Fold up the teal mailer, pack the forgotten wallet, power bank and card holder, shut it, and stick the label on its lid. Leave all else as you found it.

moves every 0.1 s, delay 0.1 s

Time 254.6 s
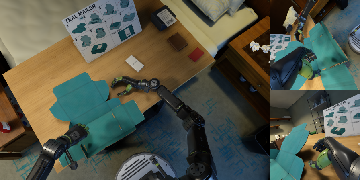C572 R470769335421544457441464572045t515517625i521577625m503576626r488577622l473579609e574746285 L431752268477597501425483436040t515480624i521426625m504426625r487425622l472423609e396690183

R489500494 L503542504e503516513
L503546503
L503539503
L502531501
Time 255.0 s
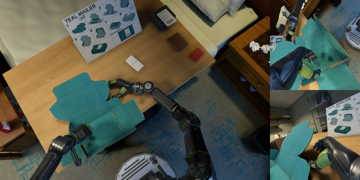C572 R464770333421544457441464572045t515517625i521577625m503576626r488577622l473579609e569748284 L432768270474596501422479441040t515480624i521426625m504426625r487425622l472423609e398696189

L501521500
L500510499
hold
R499500500 Li501495502
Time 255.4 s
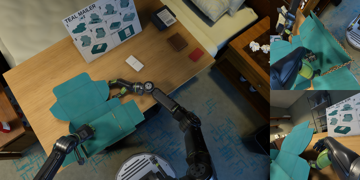C572 R465769333421544458441463572045t515517625i521577625m503576626r488577622l473579609e569748284 L433774271474597503422481440038t515480624i520430624m504426625r487425622l472423609e399701190

Li501493502
Li501492502
Li501491502
R504498495 L497508496i501490502
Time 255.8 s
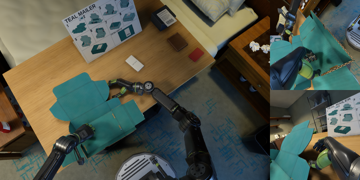C572 R464770333421544457441464572045t515517625i521577625m503576626r488577622l473579609e569748284 L433774271475597503422481440038t515480624i521430624m504426625r487425622l472423609e399701190

R512497488 Li501490502
R518496480 Li501489502
R518494475e534499492 Li500488502
R511490472498501499500e532494496 Li500487502
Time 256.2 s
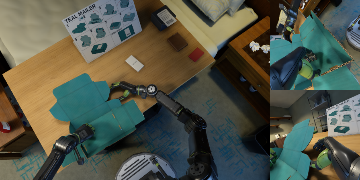C572 R470769327421544458441463572044t515517625i521577625m503576626r488577622l473579609e576749282 L433774271475597503422482440038t515480624i521430624m504426625r487425622l472423609e398701190

R500486471495502498500e526486503 Li500486502
R489486474492504496500e516477513
R482490484488506494500e505467524 Li501485502
R483495490487507493500t501503499i500499500m501498499r500498500l500498500e497462528 Li501484502
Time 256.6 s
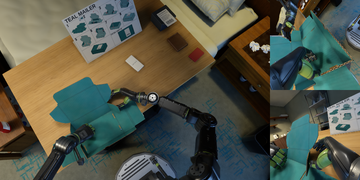C572 R469764316421544458443473578045t514517625i521577625m503576626r488577622l473579609e587743283 L433774271475597503422481440038t515480624i521429625m504426625r487425622l472423609e398701190

R487497493489506494500t502508499i500496500m501497499
R490498493491505495500t502513498i500494499m500496499r500496500l500496500 Li501483502
R492501491492504496500t502514498i500493499m500496499 Li501483502
R495502489493504496500t501512498i500493499m500495499r500494500l500494500 Li501482502
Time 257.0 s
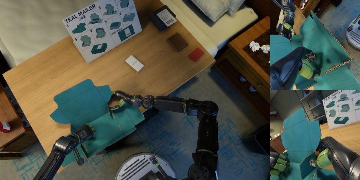C572 R464763312421543457449490585033t515525623i521572625m504573625r488574622l473576609e585726295 L432774271475597503422481440038t515480624i521429625m504426625r487425622l472423609e398701190

R497504487495503496500t501508498i500494499r500494500l500494500
R498504489t501506499i500494500m500496500r500494500l500494500 Li501481501
R498505490499500498500t501505499i500494499m500496500r500496500l500496500 Li501481501
R498504492499500499500t500502500r500497500l500497500 Li501480500
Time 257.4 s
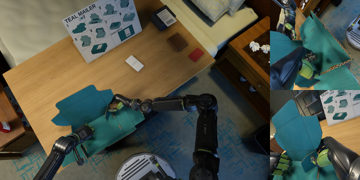C572 R463764308421544458452498588018t516535621i521568625m504568624r488567622l473569609e581714300 L432774270475597503422482440039t515480624i521428626m504426625r487425622l472423609e398701190

R497503493499501499500t499498501i500497499m500499500
R497503492t499499501 Li501479500
R497501494499500499500t500501500i500497500
R496501496t501503499m500499500 Li501479501
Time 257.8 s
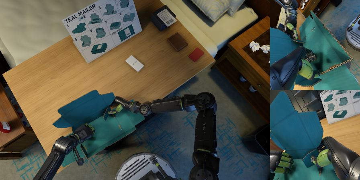C572 R462765305421544458453499588017t515535622i521566624m504566624r488565622l473567609e579713301 L432774270475597503422481440039t515480624i521428625m504426625r487425622l472423609e398701190

R495501498t501504499i500495500m500497500r500497500l500497500 Li501479501
R495500499t500504499i500494499 Li501478501
R495499500
R495499500t500504500i500494499m500497500r500497500l500497500
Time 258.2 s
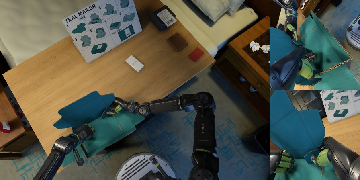C572 R460766304421544458453500588011t515538621i521564625m504563624r488562622l473564609e577712302 L432774270475597503422481440039t515480624i521427625m504426625r487425622l472423609e398701190

Li501478500
Rt501501500i500497499 Li501477500
Rr500498500l500498500
Rt500498501i500499500
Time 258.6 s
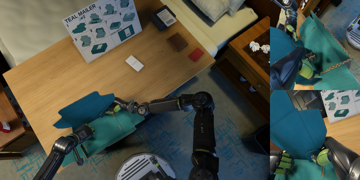C572 R459766305421544458453500588007t515539622i521561624m504561624r488560622l473562609e576712302 L432774270475597503422481440039t515480624i521427625m504426625r487425622l472423609e398701190

Rt500497501r500498500l500498500
Li501477500
Rt500500501
Rt500501500 Li501476500
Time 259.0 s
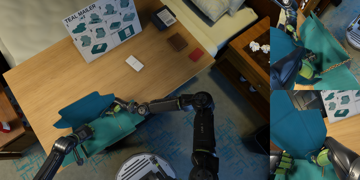C572 R459766304421544458453500588010t515536623i521562625m504561624r488558622l473560609e576712302 L432774270475597503422481440039t515480624i521427625m504426625r487425622l472423609e398701190

hold
R501500500t500502499m500499500r500499500l500499500
R502500499
R504500499t500501500i500499500
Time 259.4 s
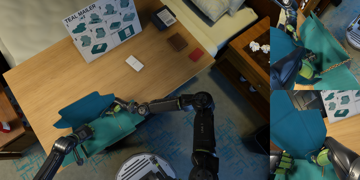C572 R460766304421544458453500588010t515537623i521562625m504561624r488558622l473559609e576712302 L432774270475597503422481440039t515480624i521427625m504426625r487425622l472423609e398701190

R505500500t500499500i500501500m500501500r500501500l500501500 Li501475500
R505500501t500497501i500502500m500502500r500502500l500503500
R505500502t500499500i500499500m500500499r500499499l500501500
R505499503500500501500t500499500i500501500m500501500r500501499l500502500
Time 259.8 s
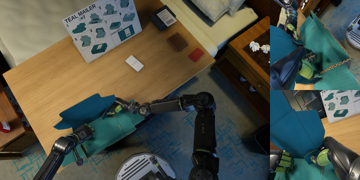C572 R461766304421544458453500588014t515535623i521564625m504563625r488560622l473561609e577712301 L432774270475597503422482440040t515480624i521426625m504426625r487425622l472423609e398701190

R504499504501499501500t500499500m500501500l500502500
R503499505t500490500i500508499m500509500r500509500l500510500
R503498505t500493500i500504499m500504500r500508500l500507500
R503498505501500501500t500485500i499511499m500508500r500511500l500510500 Li501475499
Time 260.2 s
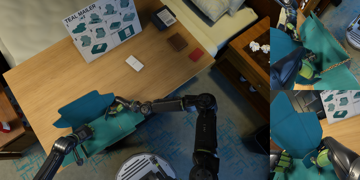C572 R463765306421544457452499588024t515529624i521569625m504567625r487565622l473566609e580714301 L432774270475597503422481440040t515480624i521426625m504426625r487425622l472423609e398701190

R503498506i499506500m500503500r500505500
R504497507502498502500t500488501i500507501m500507501r500507500l499509500
R505497507505497503500t500497501i500501501
R505499505506496504500r500504500
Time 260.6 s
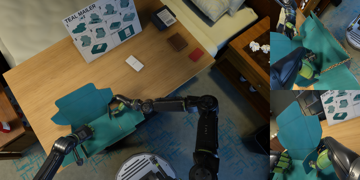C572 R464764308421544457450495587046t515515624i521578625m504574625r487574622l473576609e582716299 L432774270475597503422481440040t515480624i521426625m504426625r487425622l472423609e398701190

R505499503506496504500
R508502505506497503500
R508501505507497503500t500501500i500498500
R511500507506498503500
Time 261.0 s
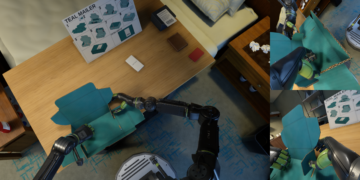C572 R467765310421544457446484583045t515517625i521577626m504576626r487577622l472578609e588732290 L432774270475597503422481440040t515480624i521426625m504426625r487425622l472423609e398701190

R517499511504499503500e507526477
R522500514502499502500
R523500515
R520499514
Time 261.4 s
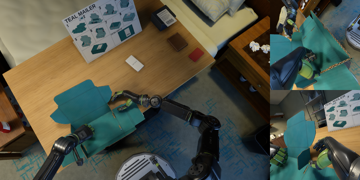C572 R475765314421544458445478580044t515517625i521576626m504576626r487577622l472578609e592744281 L432774270475597503422481440040t515480624i521426625m504426625r487425622l472423609e398701190

R511500509
Li502476500
hold
hold
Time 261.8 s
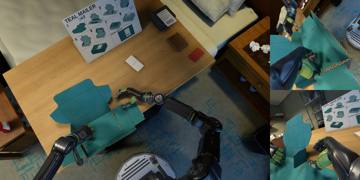C572 R479765317421544457445478580044t515517625i521576626m504576626r487577622l472578609e594744279 L432774270475597503422481440040t515480624i521426625m504426625r487425622l472423609e398701190

hold
hold
R500500501
R500501502 Li501476500
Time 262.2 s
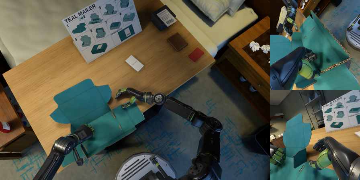C572 R479765317421544457445478580044t515517625i521576626m504576626r487577622l472578609e593744279 L432774270475597503422481440040t515480624i521426625m504426625r487425622l472423609e398701190

hold
hold
R518501491498501499500
R536502479496502498500
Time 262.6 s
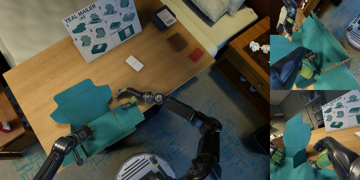C572 R479765317421544457445478580044t515517625i521576626m504576626r487577622l472578609e593745279 L432774270475597503422481440040t515480624i521426625m504426625r487425622l472423609e398701190

R541503468496502498500
R535503461496502498500
R531503458495502498500
R530503457495502498500 Li501476500
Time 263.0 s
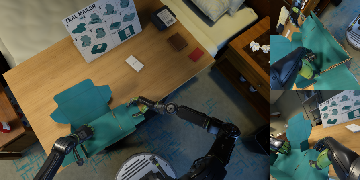C572 R496766303421544458447485584044t515517625i521576626m504576626r487577622l472578609e611738271 L432774270474597503422481440040t515480624i521426625m504426625r487425622l472423609e398701190

R530504457496502498500
R529503458496502498500
R526504457495502498500
R521504456495502498500
